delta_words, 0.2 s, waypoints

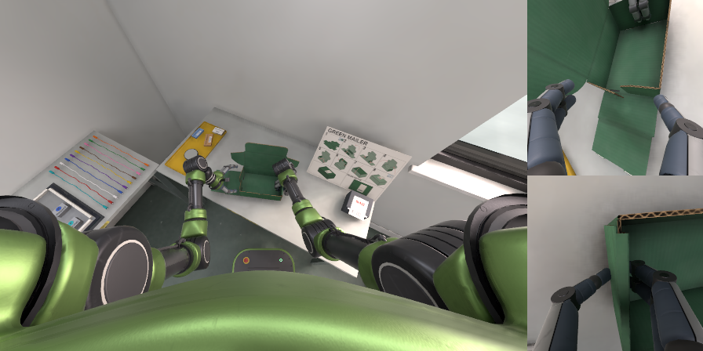R 101 928 403, -24 97 2, -97 -24 9, 6, tips 0 -12 143, 12 11 145, -12 10 144. L -154 824 415, 58 69 43, 2 52 -86, 112, tips 0 65 146, 12 -64 147, -12 -64 147. Base. Head 0 62. Camera 964, 0 88 47, 100 0 0

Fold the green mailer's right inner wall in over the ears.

R right 4 down 1 away 13 ccw 7 close 5t500515494i500484492m500483491 L left 3 up 9 near 12 tipaway 7 cw 11 tipleft 1 close 17t500489500i500511500m500511500 B500500500
